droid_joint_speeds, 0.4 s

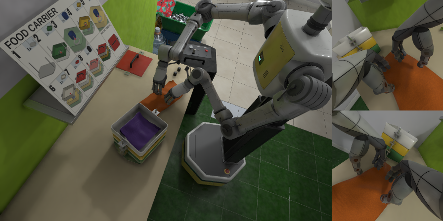R joints 55 45 -81 98 83 -32 -13, 572 -75 868, -14 9 -99, 33 94 3, 49, tips 13 18 134, 25 83 135, 7 83 135, -11 84 131. L joints 14 -1 -56 95 -30 -98 97, 507 -20 869, 14 -11 -98, -77 -64 -4, 49, tips 13 -19 134, 25 -83 136, 6 -83 135, -11 -83 131. Torso joints 861. Base. Camera 612 706 1817, -7 -55 -83, -99 -8 14

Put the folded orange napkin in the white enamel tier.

[0.02, -0.03, 0.02, -0.08, 0.20, -0.05, -0.22, 0.53, 0.000, 0.000, 0.000, 0.000, 0.000, 0.000, 0.000, 0.000, 0.000, 0.000, 0.000, 0.000, 0.04, 0.00, -0.03, -0.02, 0.05, -0.06, 0.09, 0.53, 0.000, 0.000, 0.000, 0.000, 0.000, 0.000, 0.000, 0.000, 0.000, 0.000, 0.000, 0.000, 0.001, 0.000, 0.000, 0.000]
